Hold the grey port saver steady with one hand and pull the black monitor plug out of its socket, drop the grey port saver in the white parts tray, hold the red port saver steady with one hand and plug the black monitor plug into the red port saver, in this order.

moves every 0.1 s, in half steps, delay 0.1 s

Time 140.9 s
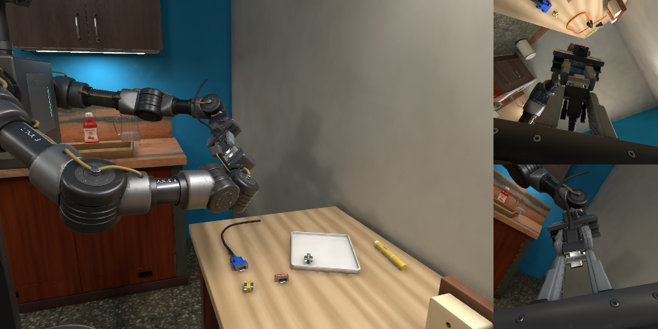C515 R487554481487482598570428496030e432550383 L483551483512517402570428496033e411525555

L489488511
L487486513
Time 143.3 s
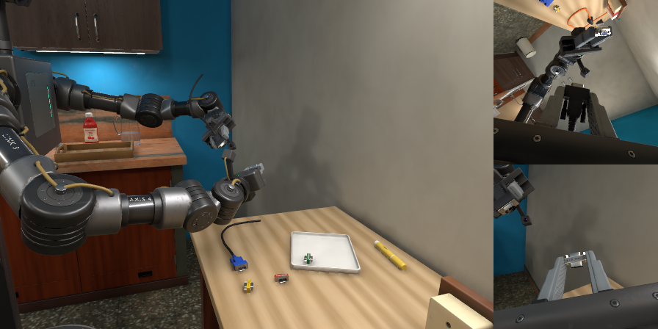C515 R505562467538492592585464462030e422554372 L479546487512517402570428496033e409531563

R541516485494544538500
R539518485494544538500
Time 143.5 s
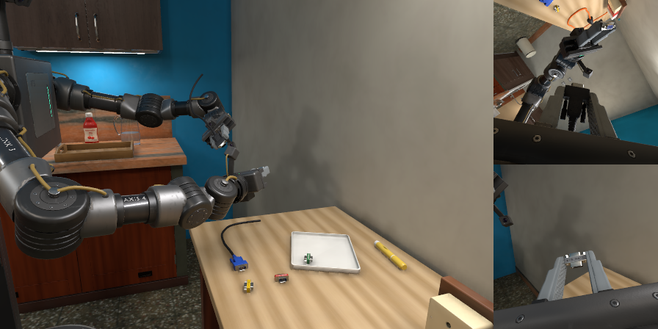C515 R509563466551499586583474450030e420555371 L479546487512517402570428496033e409531563

R541518483494542536500
R539522483492542537500
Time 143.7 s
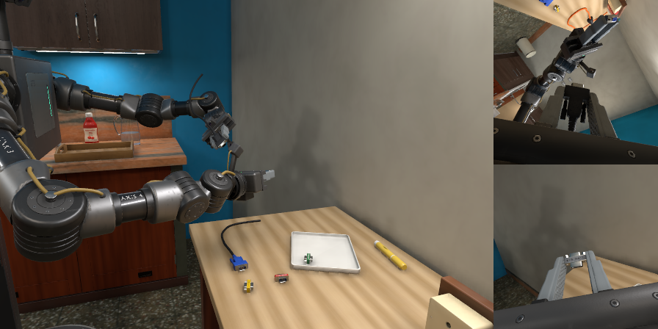C515 R513565464563507578578484439030e420556371 L479546487512517402570428496033e409531563

R541524481492544537500
R539526481490544537500
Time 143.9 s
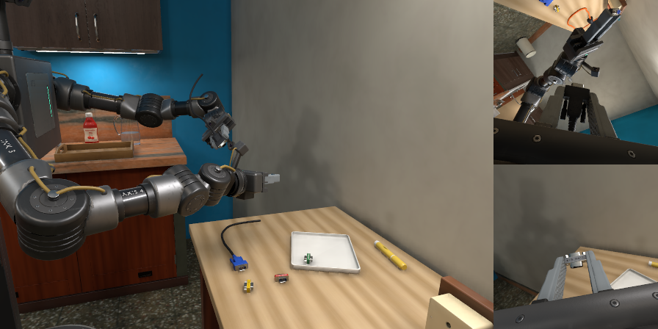C515 R517567462571517568570492429030e421556372 L479546487512517402570428496033e409531563

R539528481492544535500
R541530481490544535500
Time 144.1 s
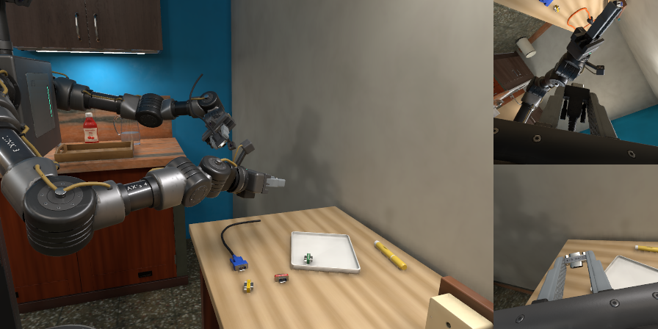C515 R521569461577527557560498420030e423555374 L479546487512517402570428496033e409531563

R541534481490546535500
R543536479490546535500
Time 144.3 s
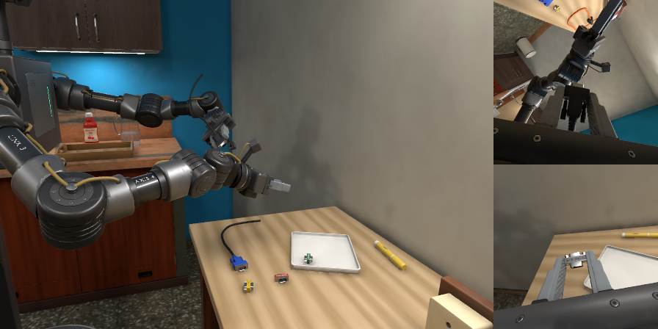C515 R524572459581538545548502412030e427555379 L479546487512517402570428496033e409531563

R541542479492548533500
R543548479492548531500
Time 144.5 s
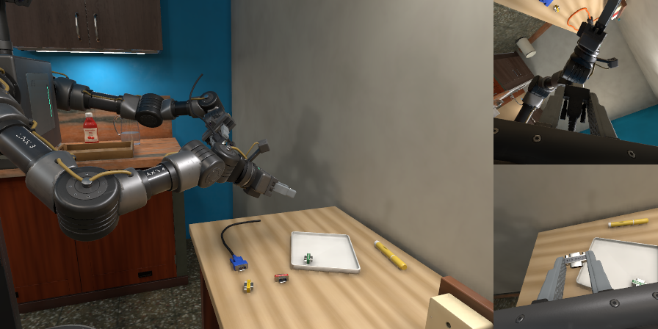C515 R528576457582548532534504406030e431554385 L479546487512517402570428496033e409531563

R543554479492550529500
R545560479492550527500
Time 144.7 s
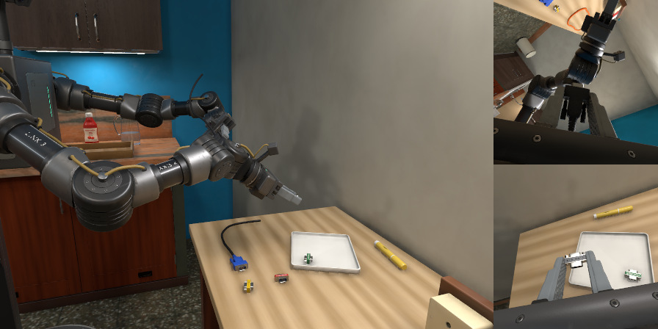C515 R533580454580557518518505402030e434553392 L479546487512517402570428496033e409531563

R545566481493548520500
R541564485495544514500
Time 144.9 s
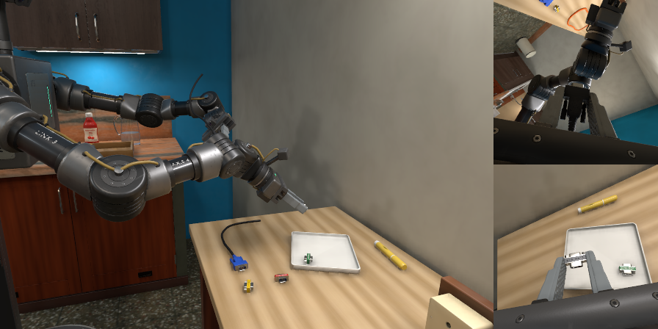C515 R537586452577564503501504400030e438552402 L479546487512517402570428496033e409531563

R531552488495536510500
R521534491496524506500
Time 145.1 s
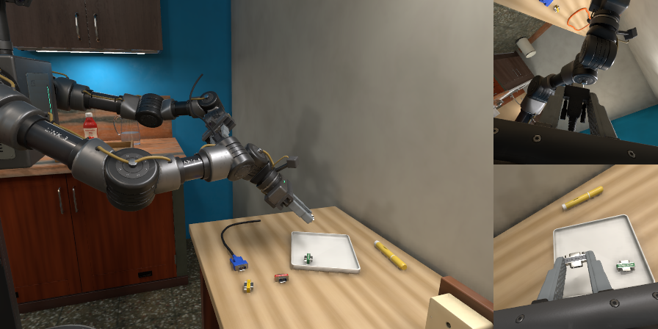C515 R541592451572568491486502401030e441551411 L479546487512517402570428496033e409531563

R510518495498512502500
hold
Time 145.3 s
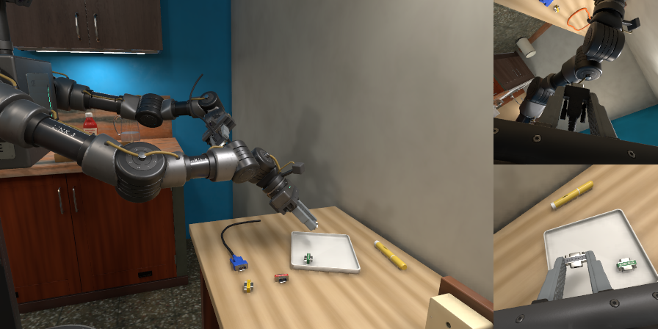C515 R543596450569570483477500403030e442549417 L479546487512517402570428496033e409531563

hold
hold
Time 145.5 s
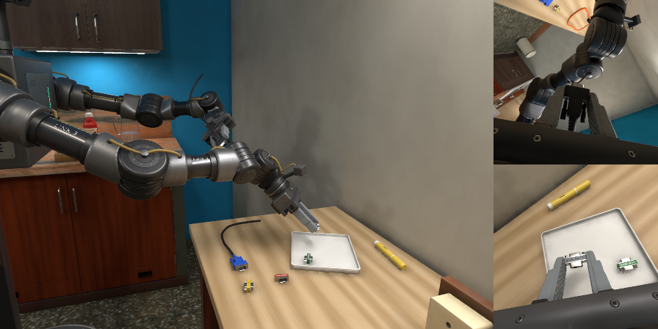C515 R544597450569570482475500403030e442549419 L479546487512517402570428496033e409531563

R500500500
R500510500
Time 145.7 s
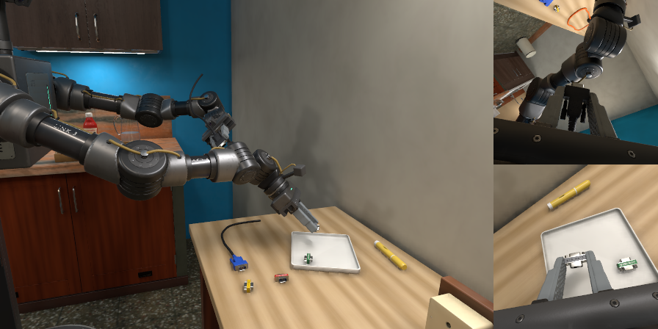C515 R544597450569570482475500403030e442549418 L479546487512517402570428496033e409531563

R500528498
R498544500
